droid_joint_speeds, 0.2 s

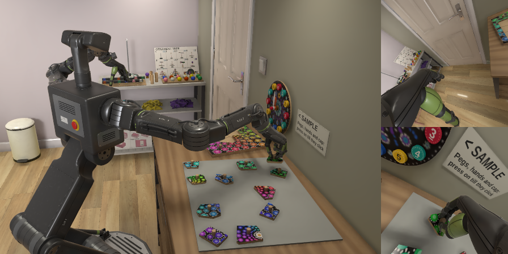R joints 71 84 -67 77 60 -67 49, 458 -662 79, -1 0 -100, 62 -78 0, 7, tips 15 36 124, 23 58 125, 6 57 125, -10 41 59, -21 41 54. L joints 88 67 -53 125 79 -99 53, 412 268 235, 0 0 -100, -100 0 0, 96, tips 15 12 123, 21 -106 124, 4 -106 125, -13 -107 122, -28 -104 102. Torso joints 366. Base. Camera -718 -1185 748, 70 59 -40, 64 -77 0

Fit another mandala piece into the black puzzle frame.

[0.53, -0.32, -0.51, 0.20, 0.00, -0.02, -0.05, 1.00, 0.000, 0.000, 0.000, 0.000, 0.000, 0.000, 0.000, 0.000, 0.000, 0.000, 0.000, 0.000, 0.000, 0.000, 0.000, 0.02, -0.01, 0.01, -0.01, 0.01, -0.02, 0.00, 0.00, 0.000, 0.000, 0.000, 0.000, 0.000, 0.000, 0.000, 0.000, 0.000, 0.000, 0.000, 0.000, 0.000, 0.000, 0.000, -0.008, 0.000, 0.000, 0.00]
